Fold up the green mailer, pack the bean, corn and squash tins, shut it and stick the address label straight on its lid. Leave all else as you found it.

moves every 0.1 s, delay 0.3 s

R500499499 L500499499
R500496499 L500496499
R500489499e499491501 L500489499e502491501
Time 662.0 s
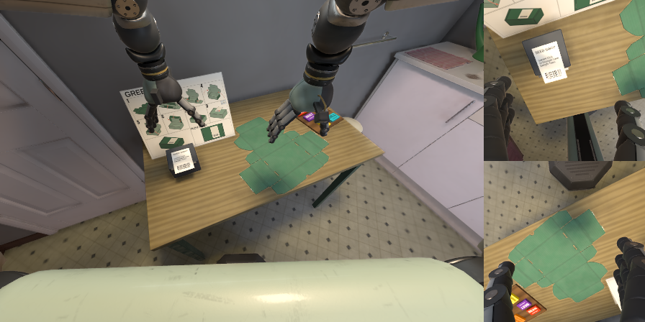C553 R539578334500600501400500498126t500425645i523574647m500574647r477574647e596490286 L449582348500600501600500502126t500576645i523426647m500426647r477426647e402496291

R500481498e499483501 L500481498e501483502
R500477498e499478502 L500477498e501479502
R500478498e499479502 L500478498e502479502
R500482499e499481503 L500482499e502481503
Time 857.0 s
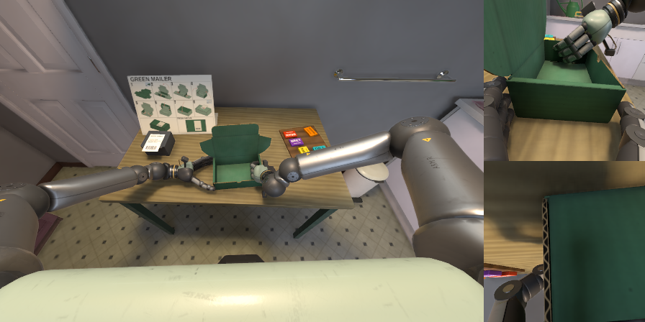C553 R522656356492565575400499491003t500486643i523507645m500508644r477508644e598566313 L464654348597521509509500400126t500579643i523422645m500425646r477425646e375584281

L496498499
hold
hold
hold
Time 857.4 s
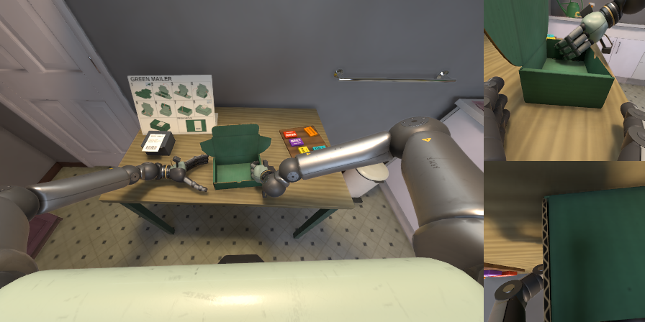C553 R522656357492565575400499491003t500486643i523507645m500507644r477508644e598566313 L458653348597521509509500400126t500582641i523419643m500420643r477420644e373583280

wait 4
L494494494505505506500t500496503i500505503m500505503r500504503
Rt500519491i500494498m500488494r500485492 L489488488510511512500t500492504i500508503m500508503r500508503
L488481487512513515500t500489504i500511503m500511503r500511503
L492478487513514516500t500488503i500512502m500512502r500512502
L498474489516518517500t500492501i500510501m500510500r500510500e499453513
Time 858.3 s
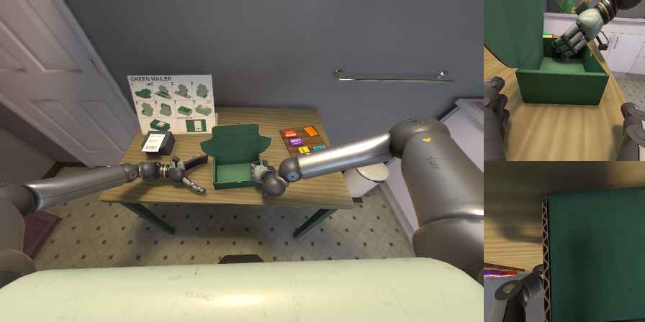C553 R522656357492565575400499491003t500486643i523507645m500507644r477508644e598566313 L457652347596526505504505400126t500582642i523421644m500421644r477421644e372581280

L506470492520522519500t500496500i500510500m500510500r500510500
L513470497522524520500t500498500i500510500m500510500r500510500
L519475499522524520500t500495500i500511500m500511500r500511500
L531481503521524519500t500492500i500511500m500511500r500511500
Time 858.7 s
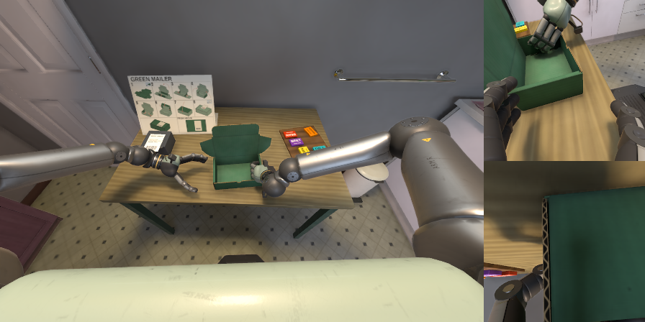C553 R522656357492565575400499491003t500486643i523507645m500507644r477508644e598566313 L455641341585553491472529408115t500569645i523436647m500437647r477437647e370557285

Rm500487493 L546486507522524519500t500489500i500511500m500511500r500511500
L559490510522523519500t500489500i500511500m500511500r500511500e557465545
L567492513522522519500t500490500i500505500m500505500r500505500e571466546
L568496516521519517500t500490500i500505500m500504500r500504500e577475540
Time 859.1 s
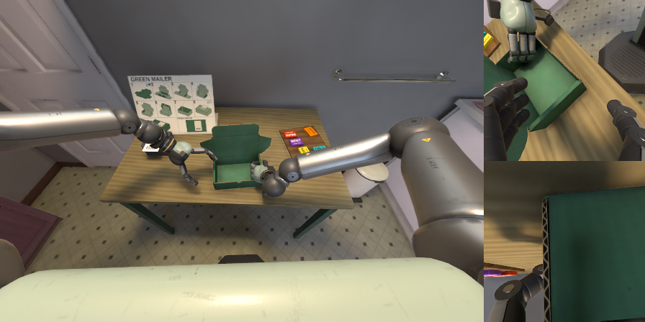C553 R522656357492565575400499491003t500486643i523507645m500507644r477508644e598566313 L467634342561578487434542438095t500563645i523449647m500450647r477449647e381541297

L566500518521517515500t500490500m500502500r500502500e579483532
Rt500518492i500495499r500484491 L561504520522514513500i500501500m500501500r500500499e577489523
L554508520521512511500t500494500i500505500m500505500r500505500e572496516
L532514513512507507500t500500499i500501500m500501500r500501500e548504509
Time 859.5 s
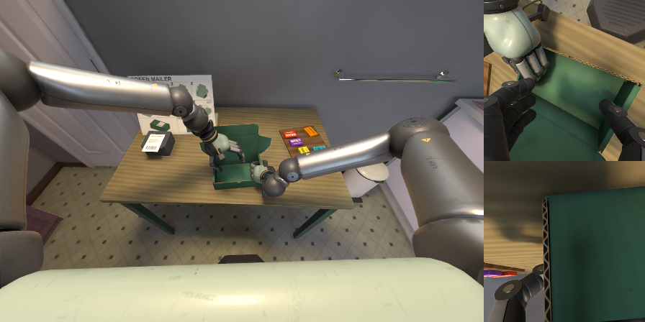C553 R521656356492565575400499491003t500486643i523507645m500507644r477508644e597566313 L491632348539592498412536470080t500554646i523455647m500455647r477455647e404531311

L509518504502503503500t500498499
L498519499497501501500t500497500i500501500m500501500r500501500
L496517498495500500500t500488500i500505500m500505500r500506500
L497510498t500498500i500499500m500499500r500499500
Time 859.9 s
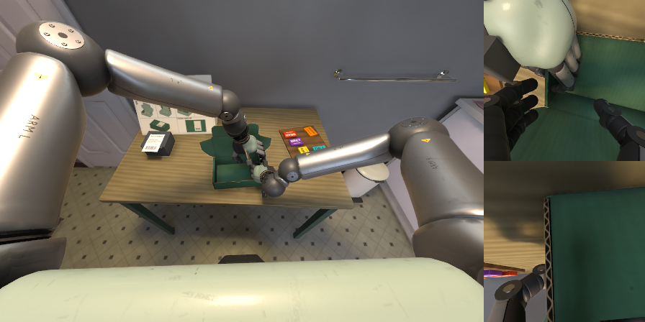C553 R521656356492565575400499491003t500486643i523508645m500507644r477507644e597567313 L509638356525596514404527491072t500548645i523458647m500458647r477458647e433529318

L498503499499500500500
Lt500503500
hold
Rm500486492
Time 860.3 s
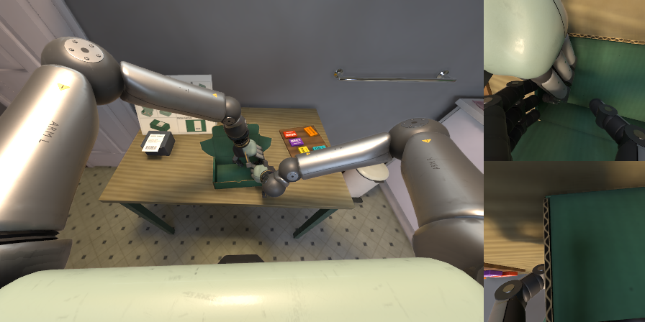C553 R521656356492565575400499491003t500486644i523507645m500507644r477507644e597567312 L509643355525596509404526490066t500543645i523459647m500459647r477459647e434533319

hold
hold
L498500499
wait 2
Rr500483490
hold
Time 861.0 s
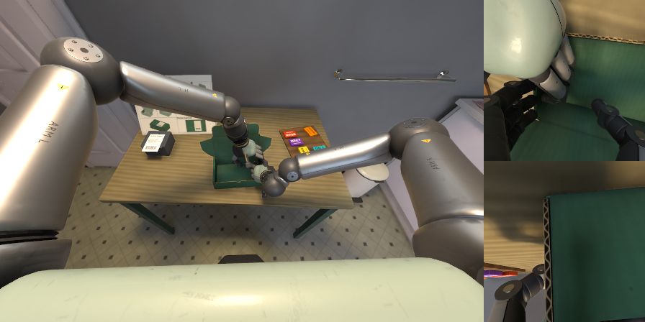C553 R521656356493565575400499491003t500486644i523507645m500507643r477507644e597567312 L508643355525596509404526490070t500545645i523457647m500457647r477457647e434533319

L499500500499501500500
L500502501498503500500
L500505501498505500500
L499507501498505500500
L499508500499504500500
L498510499
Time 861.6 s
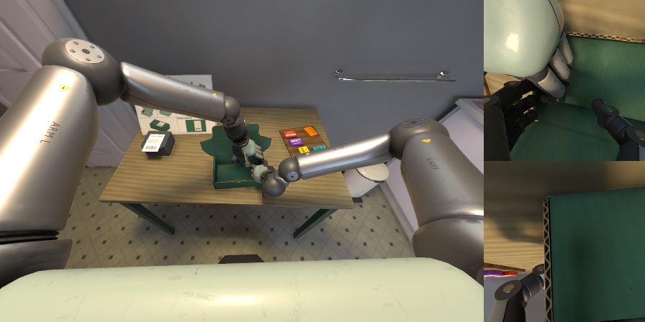C553 R521656356493565575400499491003t500486644i523507645m500507643r477507643e597567312 L508644356525597507404526492070t500545645i523457647m500457647r477457647e435533319

L497514498e498514502
L496517497e500519503
L496517497i500502501
L498516497m500503501
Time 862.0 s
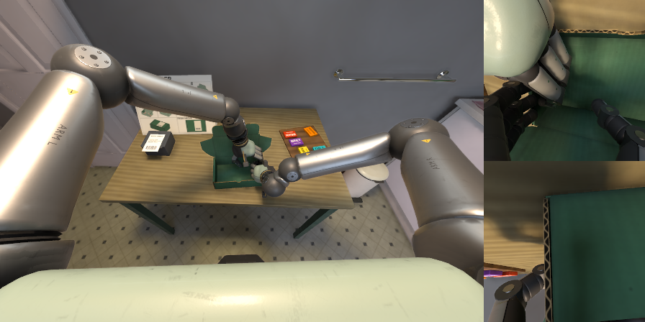C553 R522656357493565575400499491003t500486644i523507645m500507643r477507643e597567313 L508646356527596504404527497070t500545645i523456646m500457646r477458646e435535320

Rt500518492i500496498m500485491 Li500505502m500504501r500502501
Li500506502m500505501r500503501
Li500507502m500506501
Rt500509497i500498499m500492496r500491495 Li500508502r500504501
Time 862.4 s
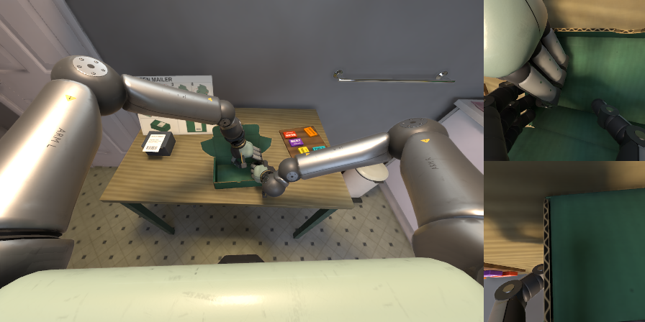C553 R522657357493566575400499491004t500486644i523508646m500507644r477507644e598567313 L508648357530595504405530497073t500545645i523453645m500454646r477455646e431539321

Rt500499500i500500501m500499500r500499500 Li500508502m500507501
Rm500501500r500501500 Li500509502r500504501
Rt500499500i500501500 L498514496i500509502m500507501
R499501500m500501499r500501499 Li500509502
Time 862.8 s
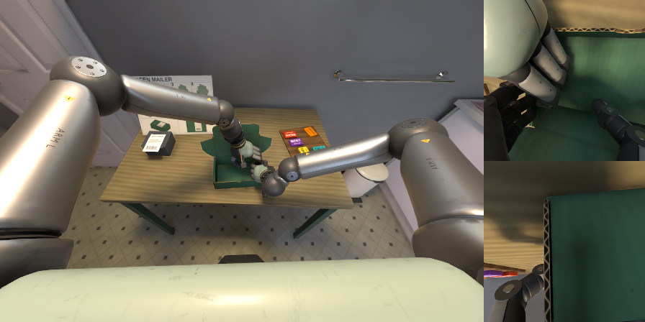C553 R522657357493566575400499491004t500486644i523508645m500508644r477508644e598567313 L508647357531595504405531497072t500545645i523454646m500455646r477456646e431540321

Rt500499499i500502499 Li500510502m500503501
Rt500495500i500506500m500505500r500505500 Lm500498500r500500499
Rt500490501i500514500m500511502r500511501 Li500500499m500497500r500499500
Rt500489501i500517501m500511502r500512501 L500503497500500503500i500495499m500497499
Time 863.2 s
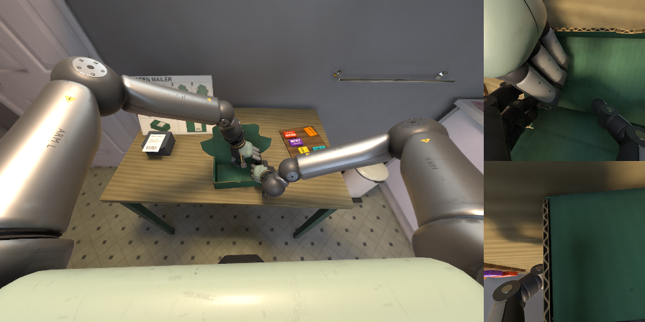C553 R522657357493565575400499491008t500484644i523509646m500509644r477510644e597567313 L507649356529596503405530497066t500545645i523456647m500461647r477459647e432541321

Rt500494501i500517501m500509502r500513501
Rt500498501i500512501r500511502 L501501498r500497501
Ri500508500m500503501r500508501 Lm500498500
Ri500504500r500500501 Lm500498500r500497500
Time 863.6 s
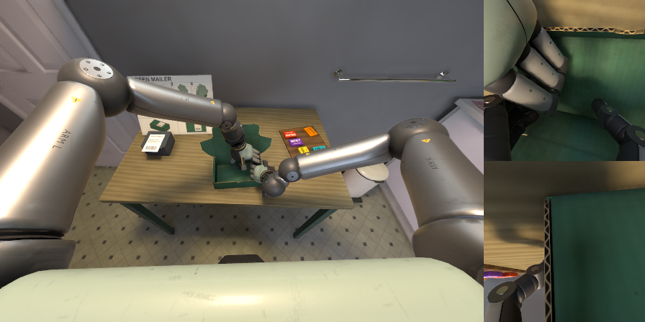C553 R522657357493566575400499491025t500476644i523522646m500519645r477520645e597567313 L507651356527596504404527497068t500545645i523460647m500459647r477459646e433540320

Rt500501500i500501500r500496500 L500500499i500498500m500498500
Ri500498500r500495500 Lm500498500
Ri500496501r500496500 L500501499i500498499m500498500
Ri500495501
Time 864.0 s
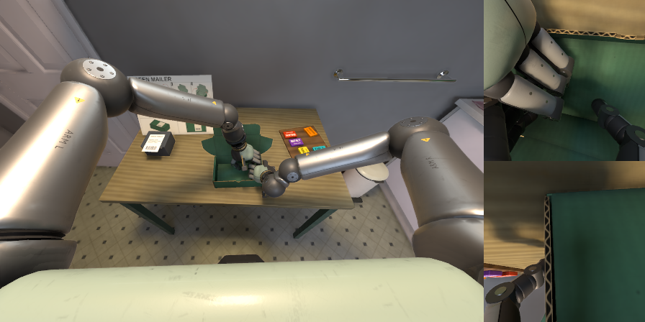C553 R521657357492565576400499491030t500475645i523531646m500522646r477528647e597566313 L507651355526597504403526497069t500545645i523458647m500458646r477457647e434540320

R500501498i500495500 L499502499
Ri500495500 L499503499i500498500
L499503498
Ri500497500 L499502498
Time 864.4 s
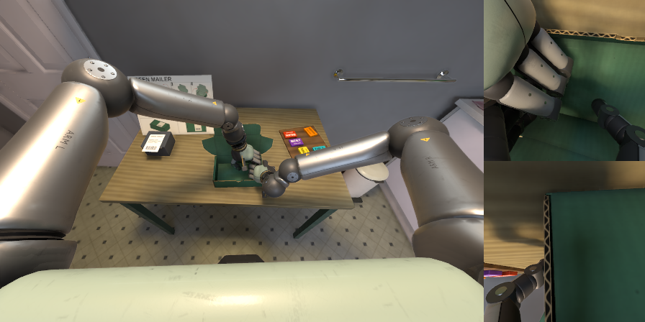C553 R521657357492565576400499491030t500475645i523528647m500522646r477523647e597566313 L507651355526597504403526497070t500545645i523458646m500457646r477456647e434541320

L499502499r500501500
L499502499r500501500
Lm500501500
Lr500502500
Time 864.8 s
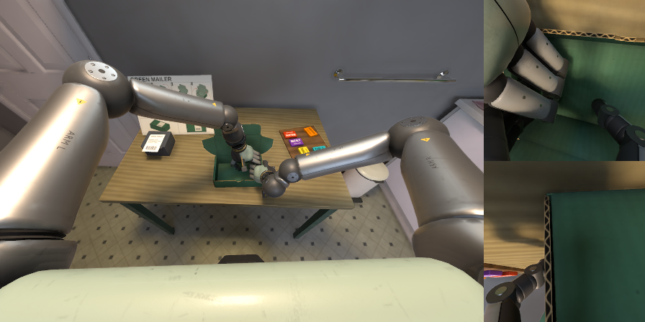C553 R522657357492565576400499491030t500475645i523523647m500522646r477523647e597566313 L507652355526597504403526497071t500545645i523457646m500456646r477455647e434541320

hold
Rr500499499 Li500499501
Ri500501499 L500498499
L500494499r500503500
L500489499
Ri500501500 L499485499
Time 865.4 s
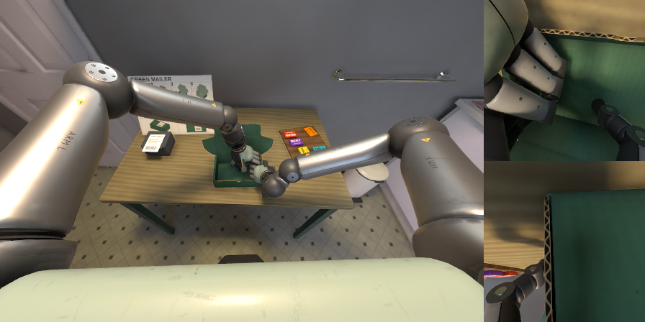C553 R522657357492565575400499491030t500475645i523522647m500522646r477524647e597566313 L507653355526597504404526497070t500545645i523457647m500457646r477456647e433541320

L500485499i500501500r500501500
Ri500501501 L502487499501502500500r500499500
R499501499 L505490499502503500500i500501499
L507492500503504500500
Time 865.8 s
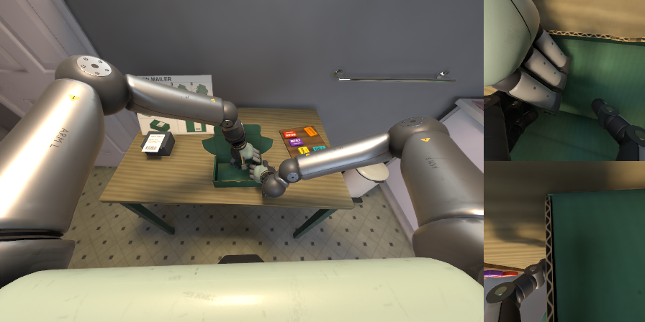C553 R522657356493565576400499491030t500475645i523523646m500522646r477523646e597566313 L507647355525597504403526497070t500545645i523456647m500457646r477458647e433538320

L506494500
hold
hold
hold
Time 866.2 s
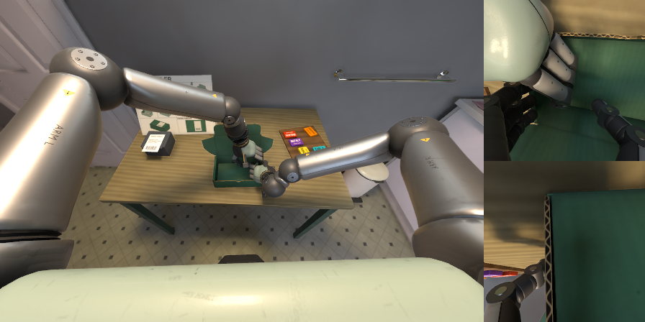C553 R522657357492565576400499491030t500475645i523523647m500522646r477523646e597566313 L509644355526597506403526502070t500545645i523457646m500457646r477457647e434536320

Rt500497500i500504500m500504500r500504500 L498495499t500497500i500504500m500504500r500504500
Rt500493500i500509500m500508500r500507500 L497490499501500500500t500493500i500507500m500507500r500507500
Rt500490500i500514500m500511500r500510500 L495481500504498499500t500490500i500510500m500510500r500510500
Rt500488500i500518500m500512501r500512501 L491474500507496499500t500488500i500512500m500511500r500511500e485481494
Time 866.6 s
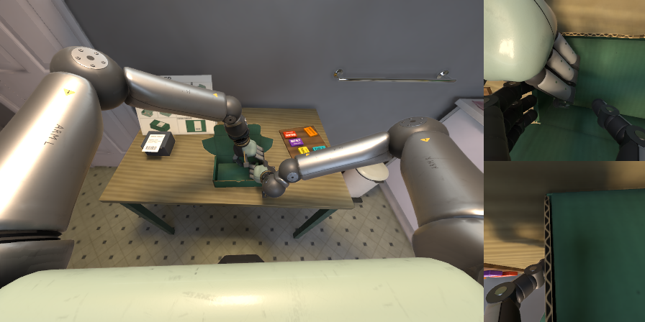C553 R522657357492565576400499491030t500475645i523523647m500522646r477523646e597566313 L509644355526597506403525502070t500545645i523457646m500457646r477457647e434536319

R499499498500498500500i500516499m500509500 L484479500508496501500t500488500i500511500m500512500r500511500e485480493
R499496498499497502500i500512499r500506500 L478490498506497504500t500496499i500502500m500502500r500502500
R500485500498494504500i500507499 L471497497504498506500t500487497i500506499m500507499r500507499
R501473500496491506500t500498500i500498500e527476487 L466500496503499507500t500498500i500502500m500502500r500502500
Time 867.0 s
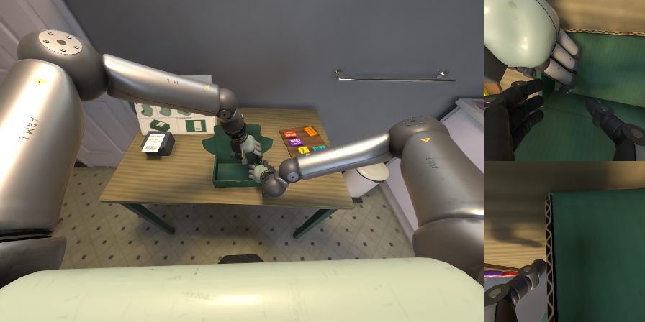C553 R522657356491566575401498490053t500464645i523540647m500535647r477535647e597565313 L505635356525596515403525500047t500534645i523469646m500469647r477469647e428528317

R502465500493489507500i500493501e535475480 L462500496503499508500t500495500
R506465499490489505500e530471481 L462501495502499508500t500488497i500507499m500507499r500507499
R520468497482490499500e522461484 L463501495502500508500t500500501i500499500m500500501r500501500
R535475496474492492500i500497500 L464502495503500508500i500500501m500500501e485505498
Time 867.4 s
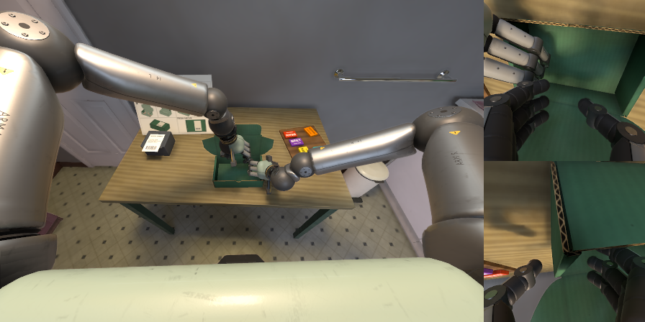C553 R522647356477569569403489479058t500461645i523543646m500537647r477537646e607555308 L491634355515597521401516499037t500527644i523473646m500473646r477473646e423524315

R537486498473495488500 L469502496503499508500i500498501m500498501e484512500
R531496501475497486500i500499500 L475502496502499508500m500499500e490512501
R523502502477498485500 L486500498t500502500
R516502502479499486500
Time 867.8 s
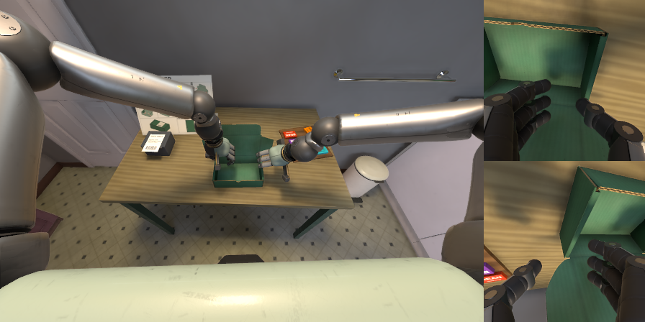C553 R534637355476589540405487471059t500461645i523538647m500538647r477538646e613539303 L476635354504597525400504499034t500526645i523474647m500474647r477475646e415525314

R508501501487500491500
R502500499
L500499498
hold
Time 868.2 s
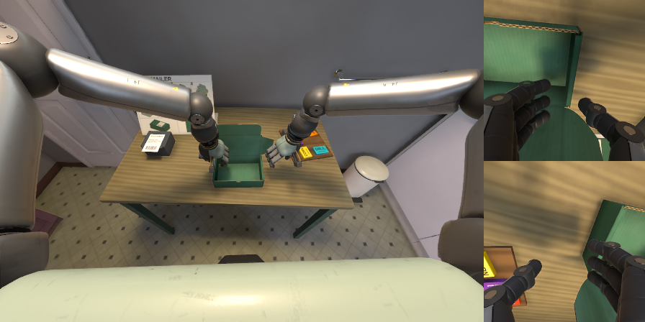C553 R541638355492599512404496471059t500461645i523538647m500538647r477538646e603534309 L472635353500597526400500498036t500527645i523474647m500474647r477474646e414526313

hold
hold
L500500499
R500499498 B501498502
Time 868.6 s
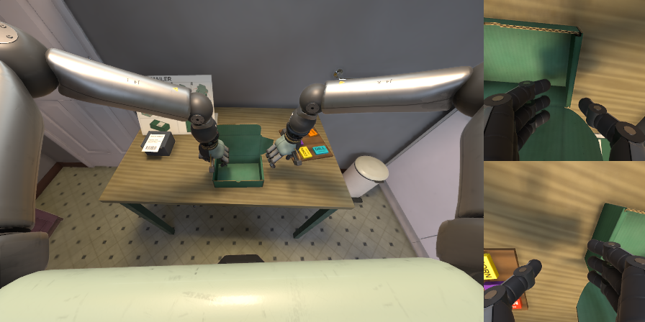C553 R541638355492599512404496472059t500461645i523538647m500538647r477538646e602534309 L472635353499597526400500498036t500528645i523474647m500474647r477474646e414526313

R500499496500501500500 L500499498500501500500 B501496504
R501499495 B502494506
R501500493500502500500 L501499497501502500500 B503493508
R501499492500502500500 L501499497501502500500 B504492510
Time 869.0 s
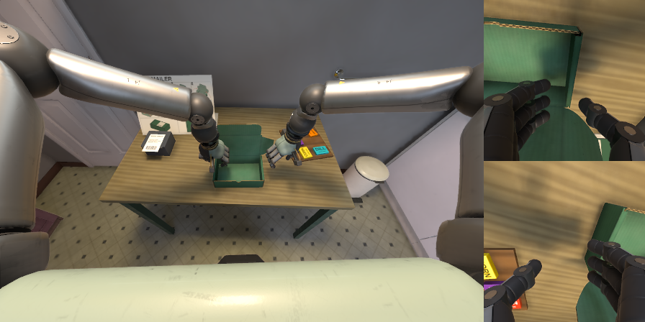C553 R542638355493599512404496472059t500461645i523538647m500538647r477538646e603534309 L472635353500597526400500498036t500528645i523474647m500474647r477474646e415526313

R500499491500502500500 L500500497500502500500 B504490512
R500499491500503500500 L500500497500503500500 B504488514
R501499490500503500500 L501499496500503500500 B505487515
R502499488500503500500 L502499496500503500500 B505486516
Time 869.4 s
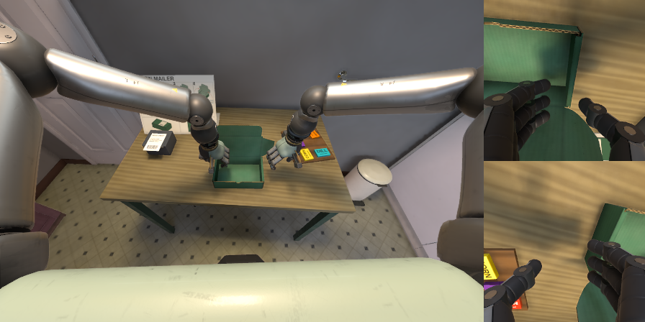C553 R542638352493599512403496474059t500461645i523538647m500538647r477538646e603534308 L472635352500596526400500501036t500528645i523474647m500474647r477474646e414526313

R501499488500503500500 L501499497500503500500 B506486517
R500500488500504500500 L500500497500504500500 B506485517
R500500489500504500500 L500499496500504500500 B506485517
R500499488500503500500 L500499496500503500500 B506485517
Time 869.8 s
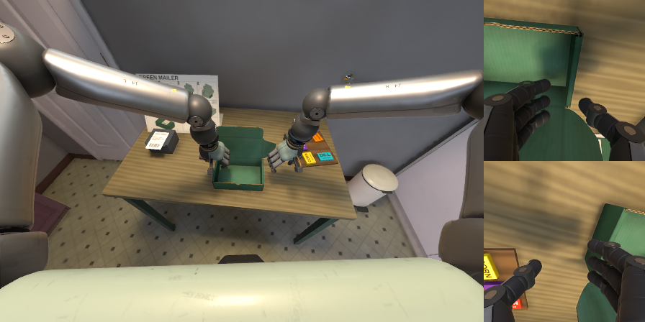C553 R542638348493599513402496479059t500461645i523538647m500538647r477538646e605534306 L473636351501597526400500506036t500528645i523474647m500474647r477474646e413526313

R500499487500503500500 L501499496500503500500 B506486517
R500499488500503500500 L501499496500503500500 B505486516
R499499489500503500500 L500499497500503500500 B505487516
R499499489500503500500 L500499497500503500500 B505487515
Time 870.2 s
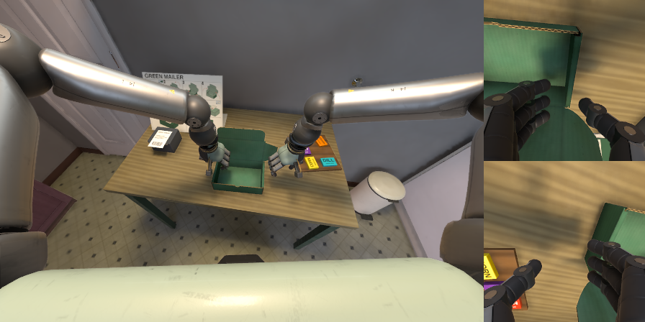C553 R542638342494599513401496485059t500461645i523538647m500538647r477538646e607534306 L473636350503597526401500512036t500528645i523474647m500474647r477474646e412525313

R499499490500503499500 L500499497500503500500 B505489514
R500500492 L500500497500502500500 B504490512
R499499493500502500500 L500499497500502500500 B503491510
R499499493 B502493508
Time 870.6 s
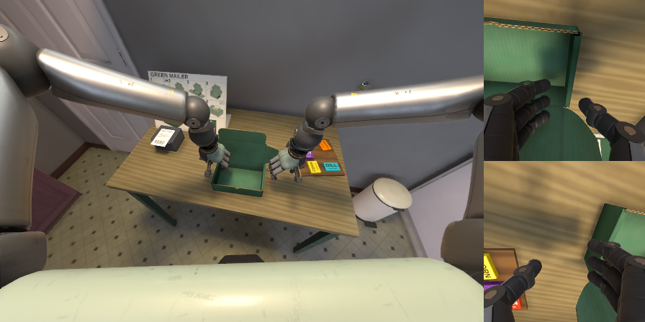C553 R542638339494599513401496489059t500461645i523538647m500538647r477538646e608535305 L474636349504597526401500516036t500528645i523474647m500474647r477474646e412525313

R500499495500501500500e497498501 L500499497500501500500 B502495506
R499499496500501500500 B502496504
hold
hold
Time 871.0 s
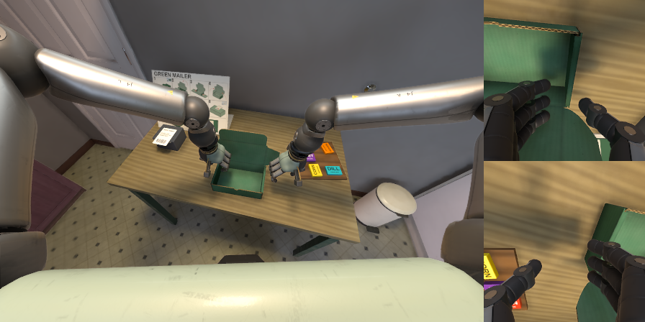C553 R542638336495599513400496491059t500461645i523538647m500538647r477538646e608534305 L474635348504597525402499519036t500528645i523474647m500474647r477474646e411525312

hold
R502499499
R514499499498503500500t500496500i500504500m500504500r500504500 L496499499
R527499501495507500500t500492500i500507500m500507500r500507500 L492499501500501500500
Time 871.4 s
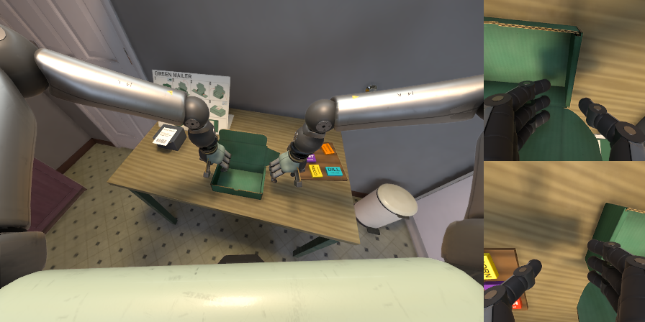C553 R542638336495599513400496492059t500461645i523538647m500538647r477538646e608534305 L474636348504597525402499519036t500528645i523474647m500474647r477474646e412525312

R536499507494508500500t500489500i500510500m500510500r500510500 L488499501
R538499517495508500500t500490500i500510500m500510500r500509500 L487499501500501499500
R537501539494508499500e499500501 L488499501
R536504559494508499500e483500515 L489499501501501500500e489506497
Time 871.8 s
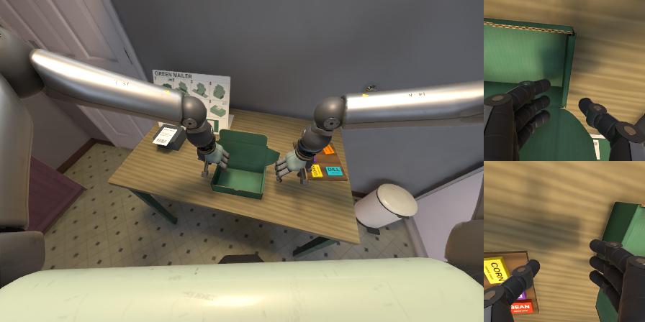C553 R550638336496600509400496499067t500457645i523542647m500542647r477542646e613534302 L472635349504597525402499519036t500528645i523474647m500474647r477474646e410525312

R530505561496505500500i500501500m500501500r500502500 L493500501
R525506553
R521506548501499499500
R520506546501498499500
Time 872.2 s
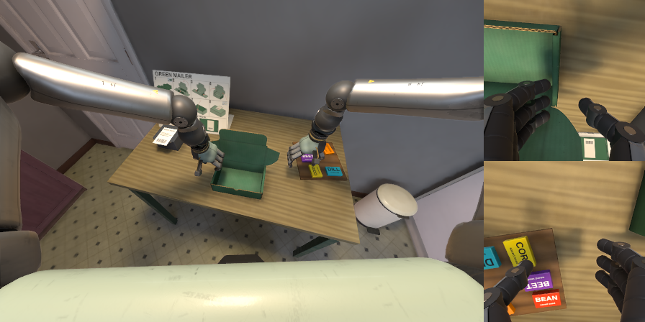C553 R568640358496600500401496511082t500449645i523550647m500550647r477549647e611536303 L467635349505596526402500521036t500528645i523474647m500474647r477474646e404527310

R517506542501498500500
R514506537501498500500
R510506528501498499500
R507504519501498499500
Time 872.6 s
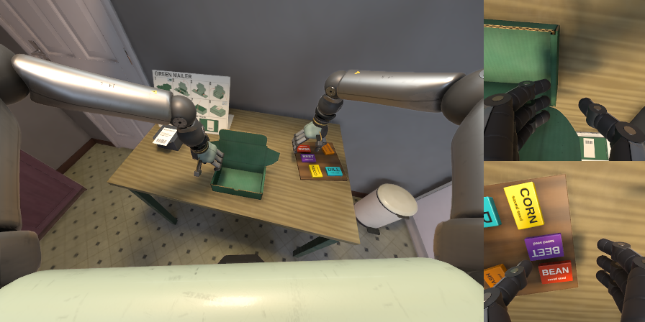C553 R576642376496600499400496509083t500449645i523550647m500550647r477550647e603539310 L467635349505596526402500521036t500528645i523474647m500474647r477474646e404527309

R504501509
hold
hold
hold
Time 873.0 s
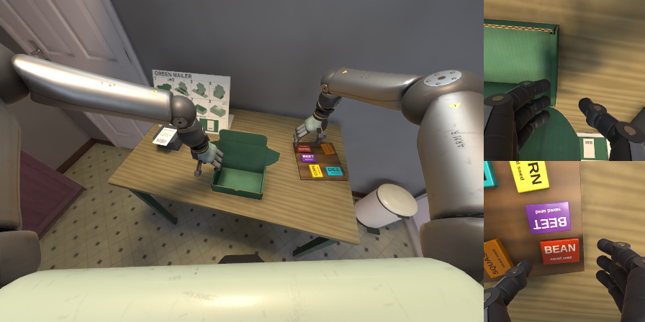C553 R581645387496600500400496506083t500449645i523550647m500550647r477550647e591544316 L467635349505596526402500521036t500528645i523474647m500474647r477474646e404527309

hold
hold
R500508500e494515504
R500517502e489525506
R501523501e487524507
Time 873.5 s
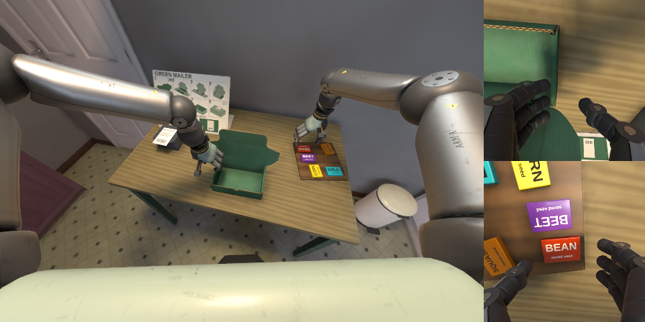C553 R581645387497600500400497506083t500449645i523550647m500550647r477550647e591544316 L467635349505596526402500521036t500528645i523474647m500474647r477474646e404527309

R501524501
R500521500
R500516499
R499511499
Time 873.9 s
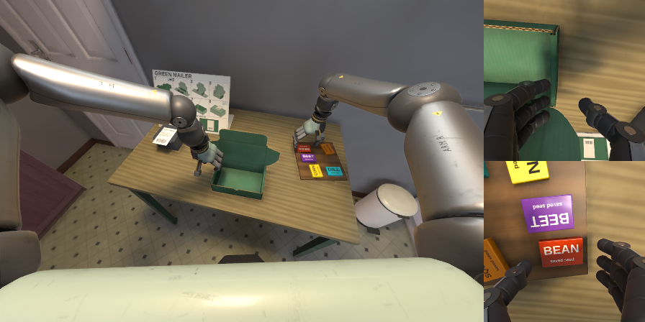C553 R582652388497600500400497506083t500449645i523550647m500550647r477550647e588553318 L467635349505596526402500521036t500528645i523474647m500474647r477474646e404526309

R499508498
R500508498
hold
hold
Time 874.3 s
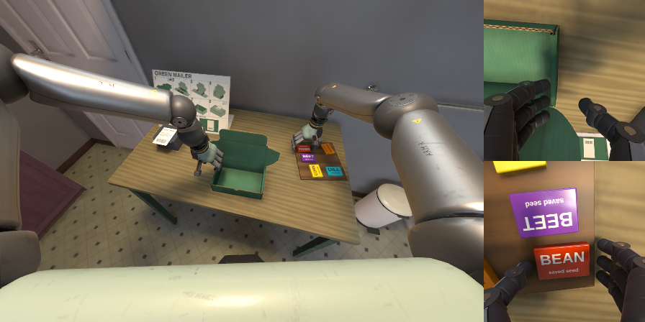C553 R582658389497600500400497506083t500449645i523550647m500550647r477550647e586556319 L467635349505596526402500521036t500528645i523474647m500474647r477474646e404526310

hold
R501503498t500504501i500499500m500498500r500498500
R501501498t500507500i500495500m500495500r500495500
R500500498t500510500i500492500m500491500r500491500
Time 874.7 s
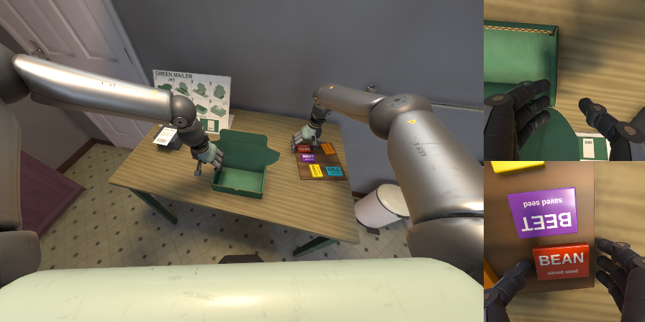C553 R582658390499600501400499506084t500448645i523550647m500550647r477550647e585557320 L467635350505596526402500521036t500528645i523474647m500474647r477474646e405527310

R499500498t500512500i500489500m500489500r500489500
Ri500495500m500495500r500495500
R498500497i500495500m500495500r500495500
Rt500498500i500499500m500499500r500499500
